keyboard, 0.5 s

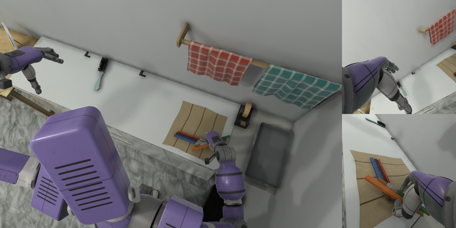R 110 1132 266, 0 100 0, -27 0 96, 13, tips 17 27 107, 18 66 108, 6 45 64, -10 42 57. L -433 563 362, 0 100 0, -39 0 -92, 96, tips 15 12 123, 21 -106 124, 4 -106 125, -13 -107 122. Base. Camera 1965, -8 93 36, 100 8 0

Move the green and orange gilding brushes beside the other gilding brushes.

R> a49 f2 w15 e15 x13
